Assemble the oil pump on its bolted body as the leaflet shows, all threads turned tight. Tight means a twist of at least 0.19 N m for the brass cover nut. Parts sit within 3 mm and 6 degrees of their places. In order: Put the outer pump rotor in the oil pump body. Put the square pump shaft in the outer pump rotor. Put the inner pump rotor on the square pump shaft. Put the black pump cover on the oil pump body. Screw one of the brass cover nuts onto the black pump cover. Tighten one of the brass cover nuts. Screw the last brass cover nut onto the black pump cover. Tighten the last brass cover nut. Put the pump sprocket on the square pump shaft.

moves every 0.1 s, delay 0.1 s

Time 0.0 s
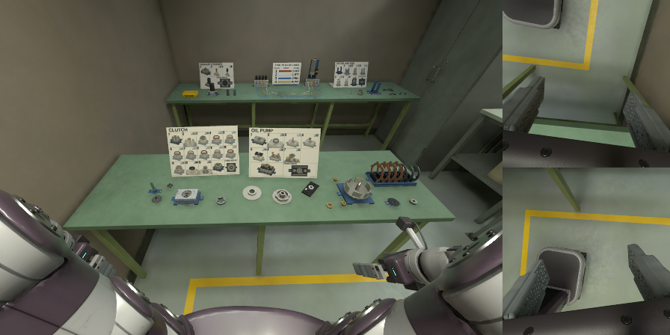C542 R581636306483590540596506528094e547536259 L396631295499600500400499503094e445535267

hold
B505500500
B517501500
B532502500
B545504500
L500501508 B553504500
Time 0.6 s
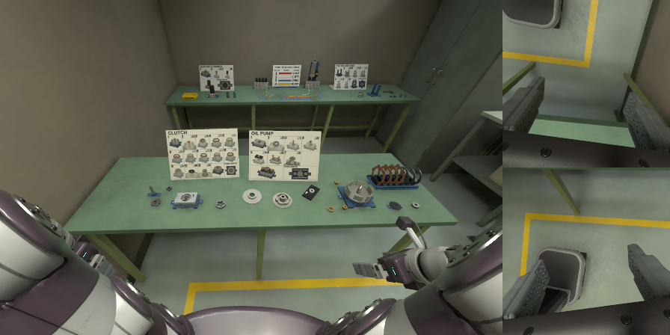C541 R581636307483590541596506528094e547536260 L396631297499600500400499503094e445535267

B556504500
B553504500
B544503500
B530502500
B514501500
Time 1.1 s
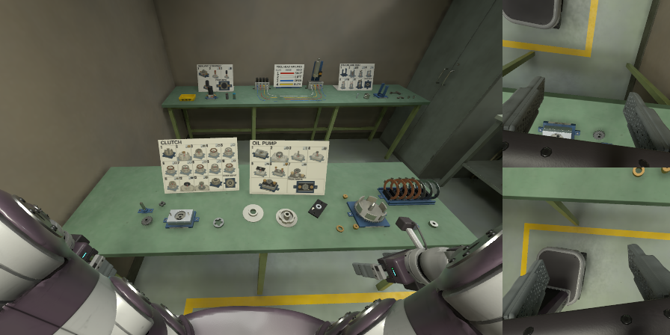C542 R581636305483590539596506528094e548536255 L396632295499600499400499503094e445535263

R501498494
hold
hold
hold
hold
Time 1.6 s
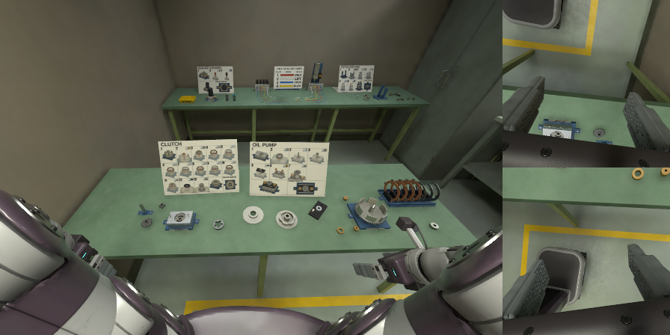C541 R581636306483590540596506528094e547536260 L396631296499600500400499503094e445535268

hold
hold
hold
hold
hold
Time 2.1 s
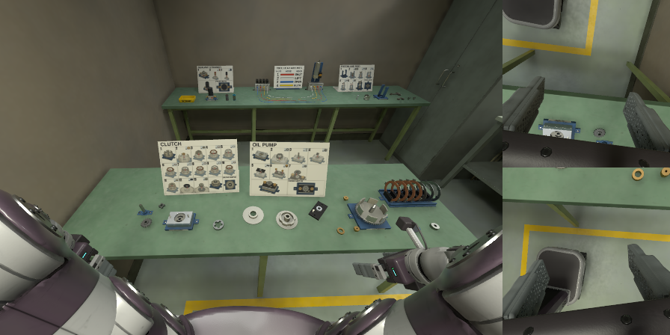C542 R581636306483590540596506528094e547536259 L396631296499600500400499503094e445535267

L505503506499504500500
L510507511497509500497
L513510515496513501500
L515512517495515501495
L517513519495517501500
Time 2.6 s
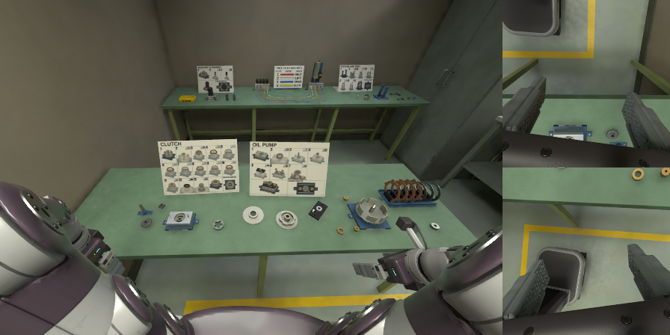C542 R581636305483590540596506528094e547536259 L400635300498600495402499517089e444536268

L518513521495518501497
L519514521495519501500
L518514521495519502500
L517514521496518503500
L518514522496518503496
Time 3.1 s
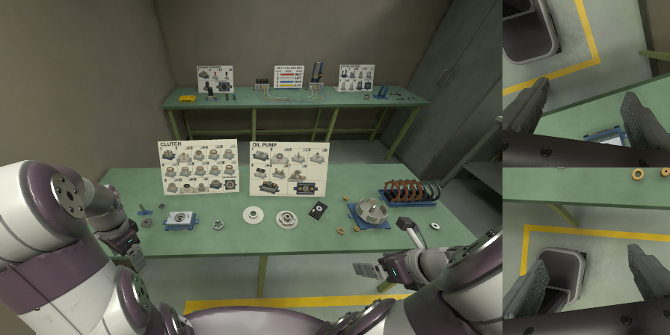C542 R581636305483590540596506528094e547536259 L409642311491599486413499549086e442537277

L518514522496518503500
L517514522496519503500
L517514522496519503500
L517514522497518504496
L517514523497518504500
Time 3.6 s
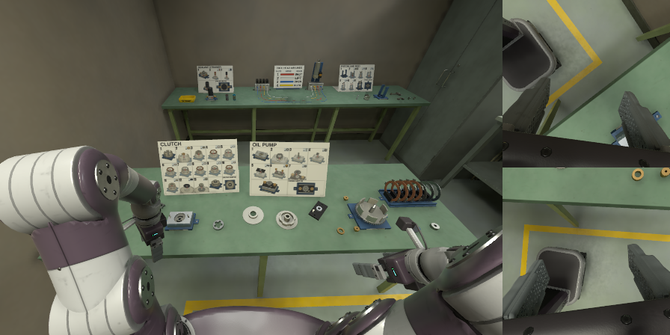C542 R581636305483590540596506528094e547536259 L418650323480596483434500575078e443541290

L517514523497519504500
L517514523498519504500
L516513523498518505496
L516513523498518505500
L516514523499519505500
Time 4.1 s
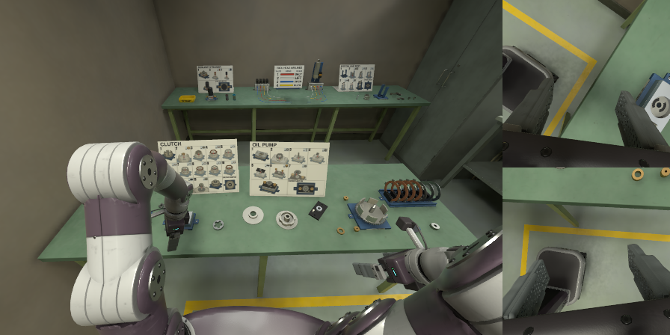C542 R581636305483590540596506528094e547536259 L427657336466593486463500593074e449547302

L517514524499519505500
L517513524500519506495
L517513524500518506500
L516513524500519506500
L516513525501519505500
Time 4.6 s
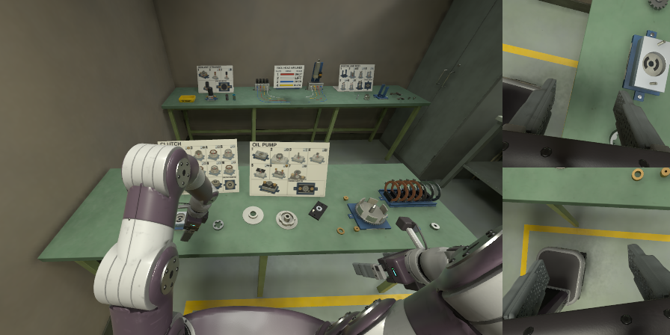C542 R581636305483590540596506528094e547536259 L436665349454589498496500600069e458555312

L517513525501519505500
L517514525502518505500
L517514525502519506500
L517514525503519506500
L517514525503519505500
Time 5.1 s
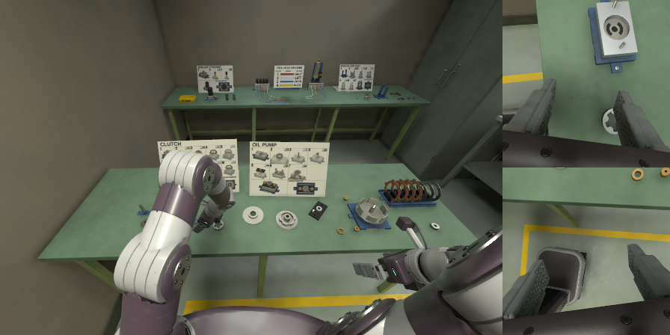C542 R581636305483590540596506528094e547536259 L445672362447583516530501596069e467563319

L517516524503519505500
L516517523503519505500
L516519522504519505500
L514520520505518504500
L510520513504515503500
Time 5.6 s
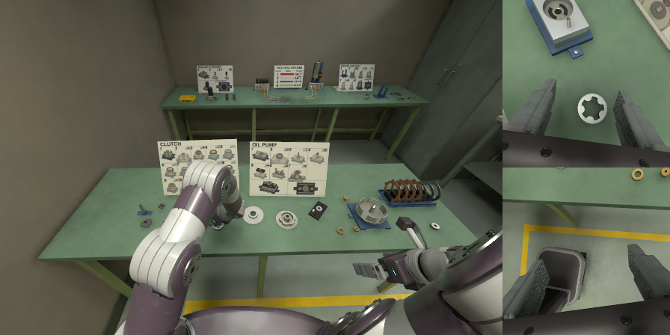C542 R581636305483590540596506528094e547536259 L454682375448577537559501581069e474574324

L505518507503511502500
L501510503502506501500
hold
hold
hold
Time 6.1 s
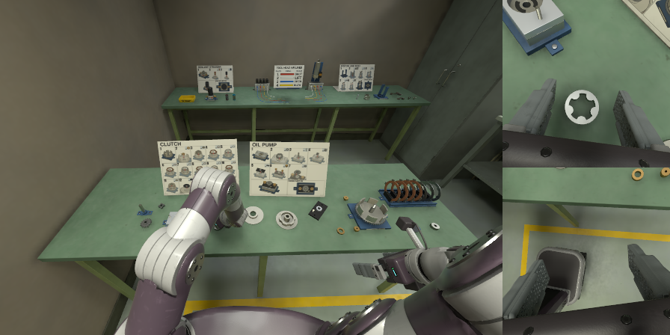C542 R581636305483590540596506528094e547536259 L456688378451574546569500572069e476581326

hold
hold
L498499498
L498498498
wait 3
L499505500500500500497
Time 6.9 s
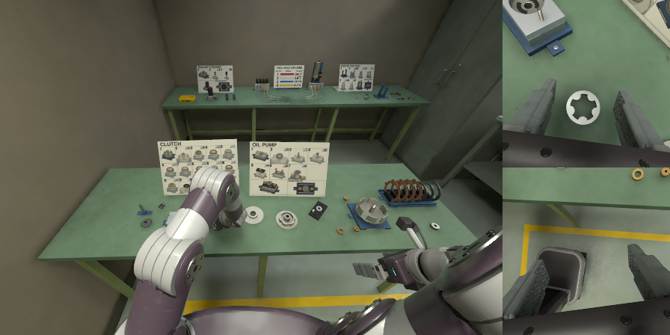C542 R581636305483590540596506528094e547536259 L455688377452574546569500572069e476581326

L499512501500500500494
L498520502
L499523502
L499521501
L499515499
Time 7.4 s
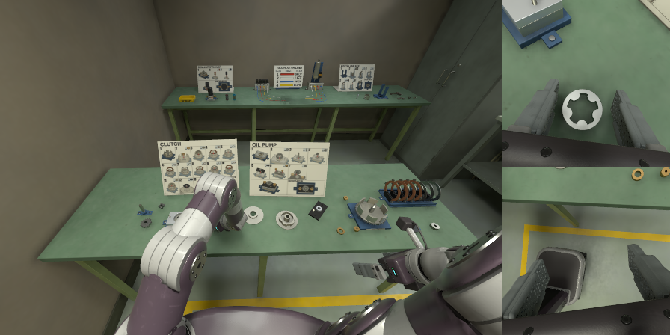C542 R581636305483590540596506528094e547536259 L455697379451574546569501572063e476588329

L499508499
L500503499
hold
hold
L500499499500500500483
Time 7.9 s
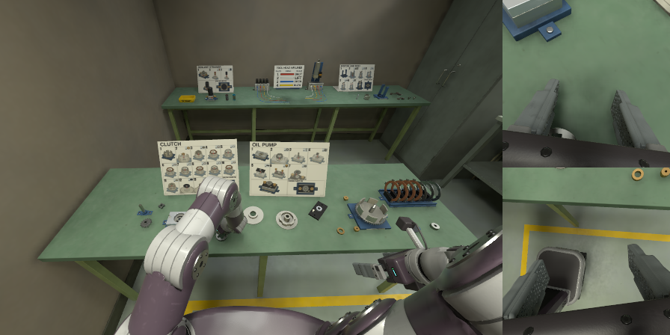C542 R581636305483590540596506528094e547536259 L455700379451574546569500572063e477592330

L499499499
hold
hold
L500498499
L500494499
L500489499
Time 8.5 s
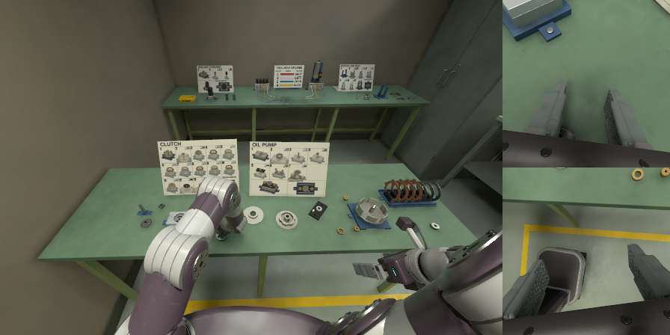C542 R581636305483590540596506528094e547536259 L455700379451574546569501572046e477592330

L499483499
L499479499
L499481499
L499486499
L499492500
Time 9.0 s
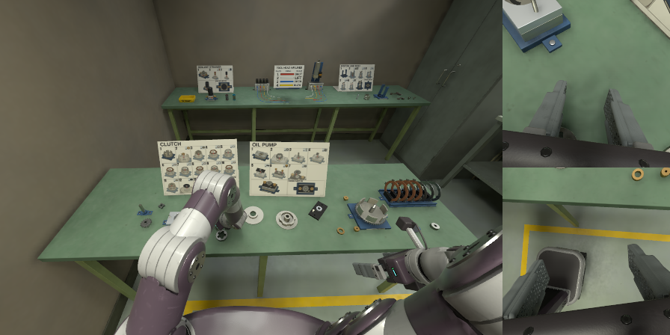C542 R581636305483590540596506528094e547536259 L455692379452574546569500572046e476585328

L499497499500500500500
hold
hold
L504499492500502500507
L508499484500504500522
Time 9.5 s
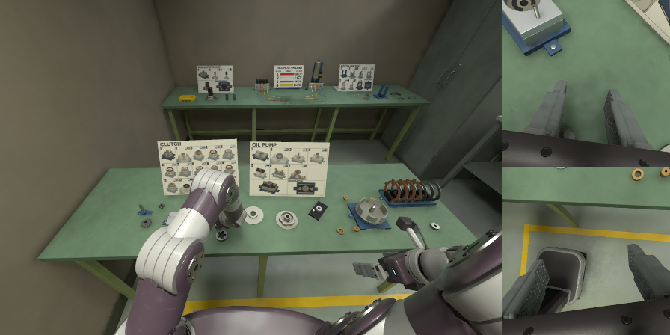C542 R581636305483590540596506528094e547536259 L455690378452574547570500572046e476583327

L513499475500507500500
Re499500500 L516499469500509500500e513492489
L514500472500508500500
L510500480500505500500
L505500489
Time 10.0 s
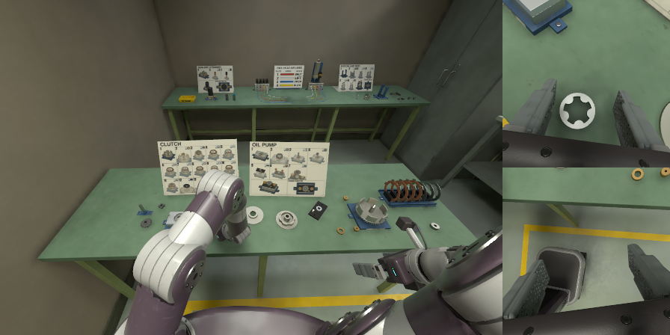C542 R581636305483590540596506528094e547536259 L462690366458574552578500562068e481580322

L501500496500501499500
L499500499
hold
L499500499500500500497
L498504500
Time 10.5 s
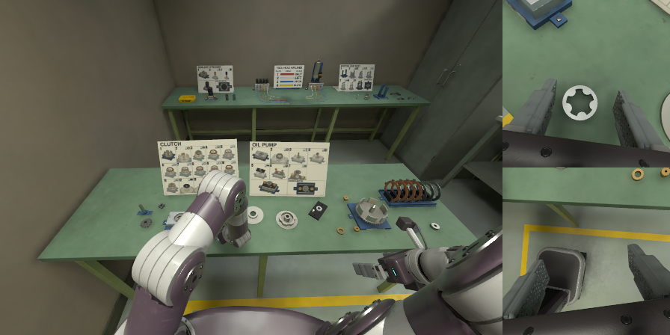C542 R581636305483590540596506528094e547536259 L463690364459574553579500561068e482580321

L496509501
L495516503
L495520503500500500497
L496518501
L498513500
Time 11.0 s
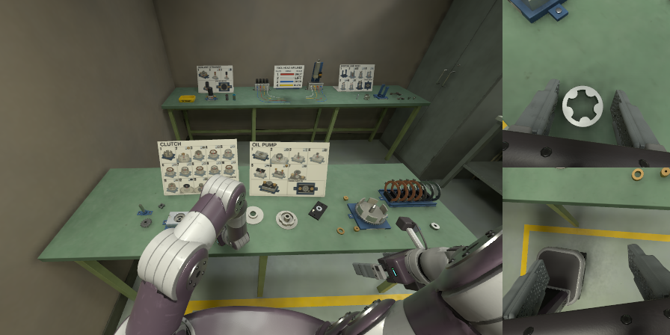C542 R581636305483590540596506528094e547536259 L461697365459574552579500562062e482586324

L499507499
hold
hold
hold
L500499499500500500484
hold
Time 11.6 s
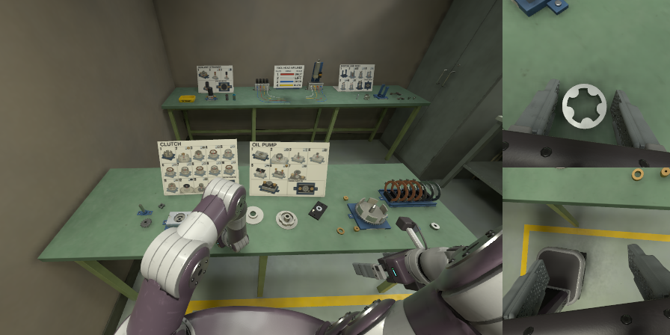C542 R581636305483590540596506528094e547536259 L461700365459574553579500561062e482589325

hold
hold
L499497499500500500493
L499492499
L499486500
L499480500
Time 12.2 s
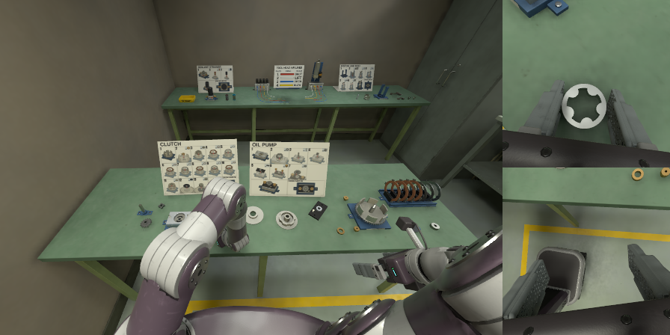C542 R581636305483590540596506528094e547536259 L461699365459574553579500561052e482588324

L499479499
L500482499
L500489499
hold
hold
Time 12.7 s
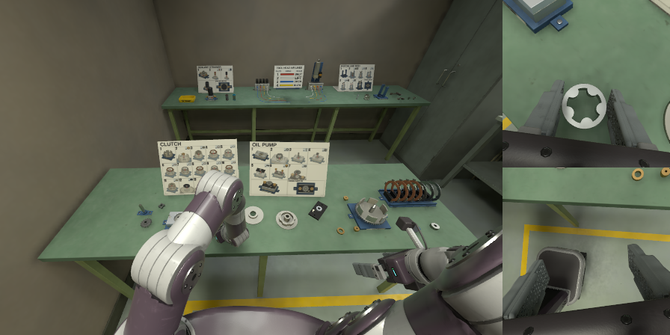C542 R581636305483590540596506528094e547536259 L461690365459574553579500561051e480580322

hold
L499499499
L498498499
L493497501
L485495504
L475492508500499500500
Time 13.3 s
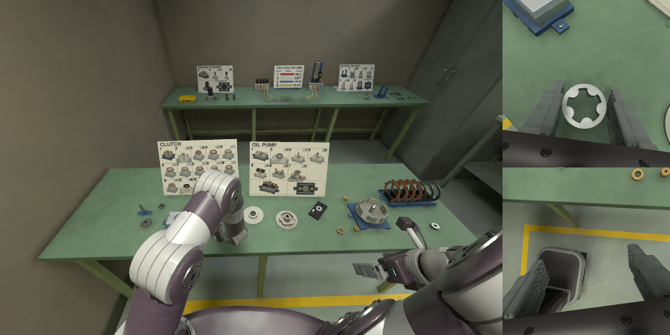C542 R581636305483590540596506528094e547536259 L459690366459574553579500561051e479580322

L465489511
L458487514501498500500
L454486515
L453486515
L453485515501498501500
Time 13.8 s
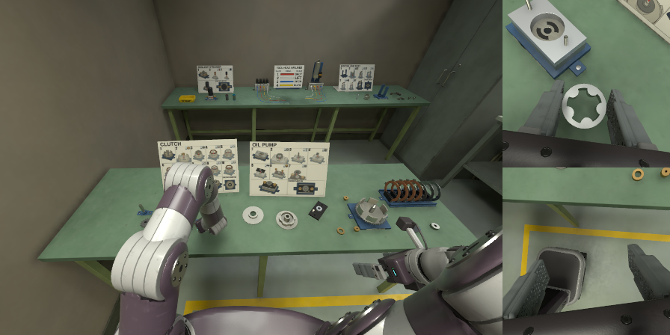C542 R581636305482590540596506528094e547536259 L440684373458575552578500563051e464575324

L453486515
L453488515500498500500
L454493514
L458498513501498500500
L470507509
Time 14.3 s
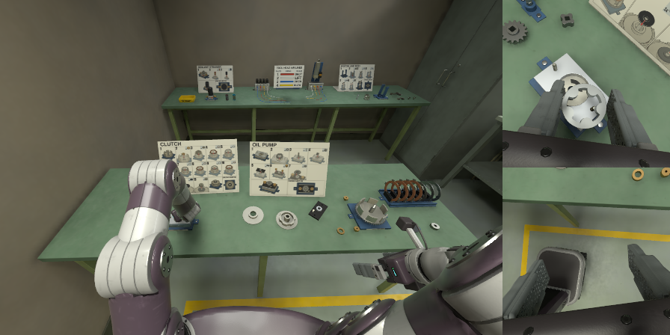C542 R581636305483590540596506528094e547536259 L415679381457575551576500565051e446573324

L483513505
L494516501
L499514499
L501508499
hold
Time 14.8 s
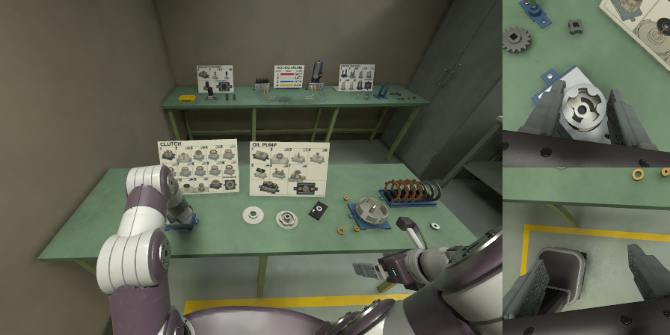C542 R581636305483590540596506528094e547536259 L408686383456574551575500566051e440580327

hold
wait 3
L502498499
hold
hold
hold
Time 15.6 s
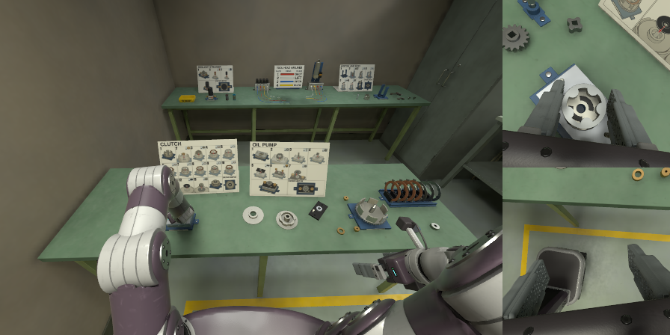C542 R581636305483590540596506528094e547536259 L409687383456574551575499566051e440580327

L502503499
L503507498500501500500
L503507498
L502504499
L501502499
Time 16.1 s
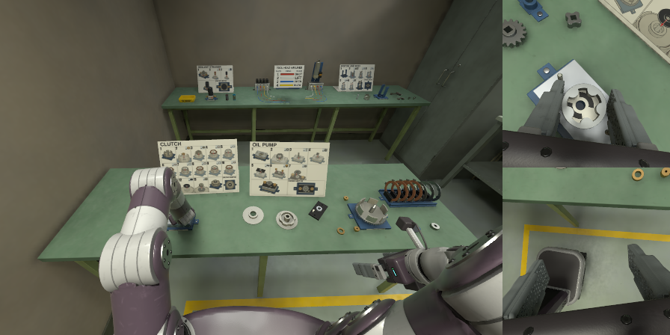C542 R581636305483590540596506528094e547536259 L410689383456574551576500565051e441582328

L500502499
L500503499
L500503498
hold
hold
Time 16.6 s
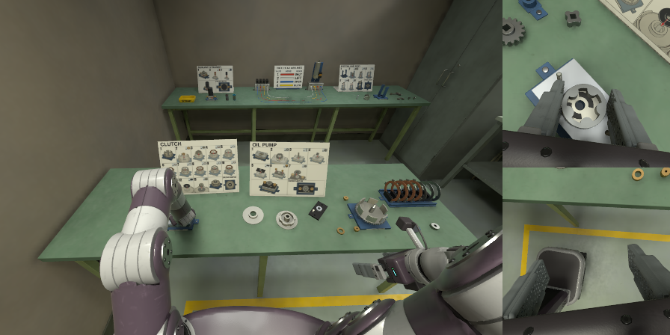C542 R581636305483590540596506528094e547536259 L410690383456574552576499565052e441583329

hold
L500499499
L501496499
L501492499
L500491499
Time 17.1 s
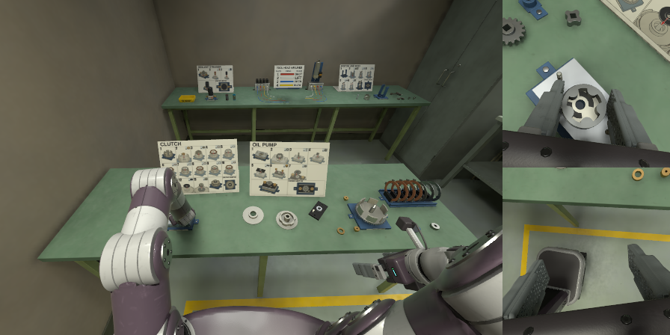C542 R581636305483590540596506528094e547536259 L410689383457574551576500565051e441583328

L500494499
L500497499
hold
hold
L499499499502500502500
L499500499504499504500
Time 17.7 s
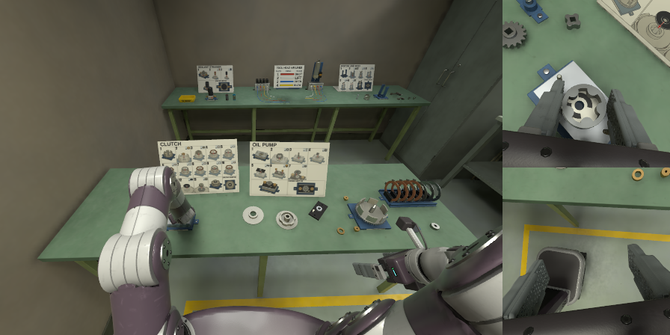C542 R581636305483590540596506528094e547536259 L410688383456574551576500565051e441581328

L500501498505499505500
L500501498504500505500
L500502499503500503500
L500502499
L500502499
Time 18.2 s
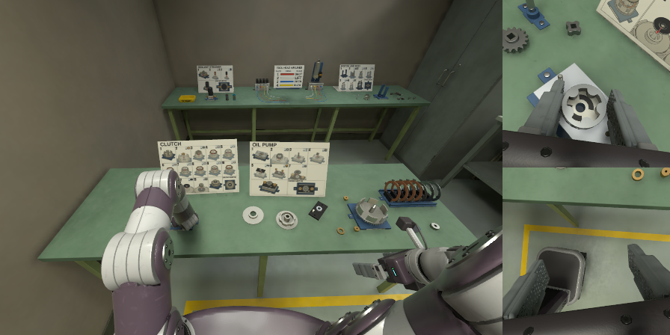C542 R581636305483590540596506528094e547536259 L410689383451567556575500566051e443585329

L500502499
L500502499
L500502498
hold
hold
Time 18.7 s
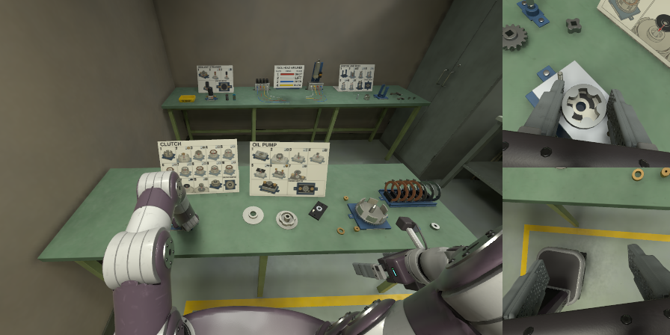C542 R581636305483590540596506528094e547536259 L410691383451567556575500566051e443586329

L500499499
hold
L500499499500500500510
L500499499500500500507
hold
hold
